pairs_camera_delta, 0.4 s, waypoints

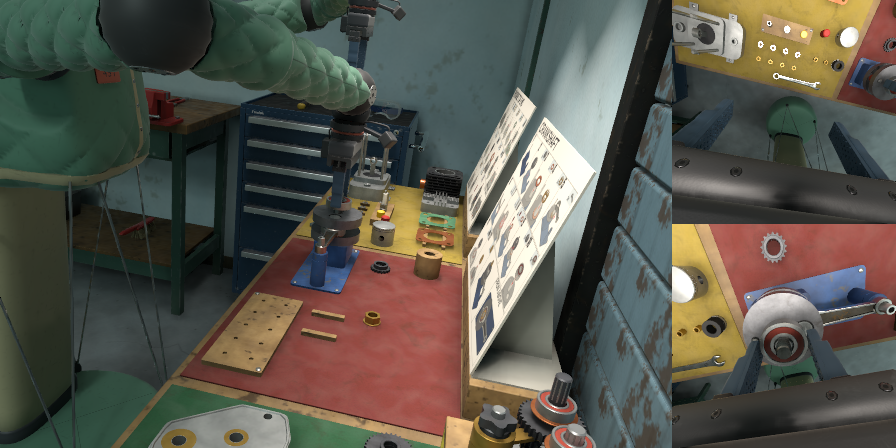R 7 -54 1128, -12 94 33, -20 31 -93, 52. L 47 -367 1332, -11 93 35, -19 32 -93, 110. Base. Camera 475, 11 -93 -35

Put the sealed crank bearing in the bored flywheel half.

R: position x=-1 y=+9 z=+4 rotation rx=+0.4 ry=+0.2 rz=-0.4 grip=-6 | L: position x=+0 y=+0 z=+0 rotation rx=+0.0 ry=+0.0 rz=-0.1 | base forward=+0 left=+0 turn_left=+0.0
